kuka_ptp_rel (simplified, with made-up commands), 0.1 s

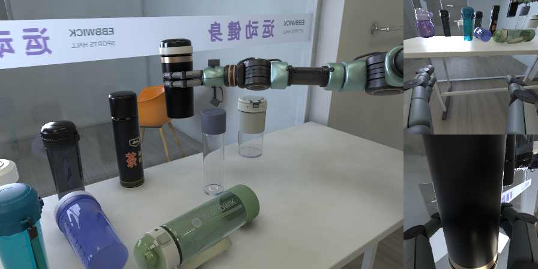R joints -2 63 98 2 -10 -24, 646 -518 299, 100 -3 -6, 3 100 8, 73, tips 0 -47 145, 12 43 147, -12 44 147. L joints -11 38 71 134 -62 -26, 465 335 17, 62 -77 -17, -78 -62 -4, 126, tips 0 75 145, 12 -74 147, -12 -74 147. Torso joints 665. Camera 381 329 471, 20 -91 -37, -98 -21 -2

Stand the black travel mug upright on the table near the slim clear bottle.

R: PTP_REL {A1 0.76, A2 -3.39, A3 -5.08, A4 -6.57, A5 7.81, A6 2.40}
R: GRIP(58.1)
